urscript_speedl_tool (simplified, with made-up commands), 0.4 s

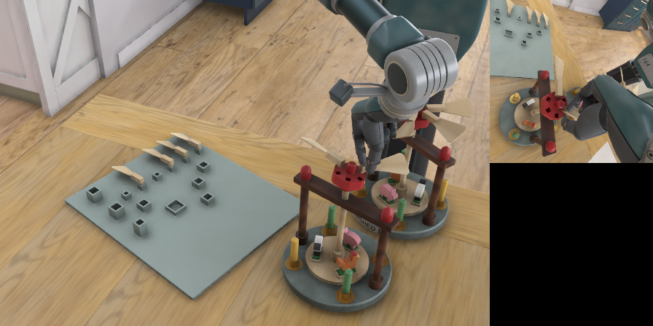R 193 605 776, 3 99 -12, -23 12 96, 4, tips 15 32 124, 15 61 125, 7 43 74, -10 40 66, -21 39 60. Base. Camera 869, 0 62 79, 100 0 0

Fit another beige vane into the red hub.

speedl(in_tool([0.045, 0.085, -0.080, -0.04, 0.01, 0.20]), a=5)
rq_move(228)
set_thumb([0.000, -0.003, 0.000])
set_index([0.000, 0.005, 0.000])
set_middle([0.000, 0.000, 0.000])
set_ring([0.000, 0.000, 0.000])
set_little([0.000, 0.000, 0.000])
set_base([0.000, 0.000, 0.000])
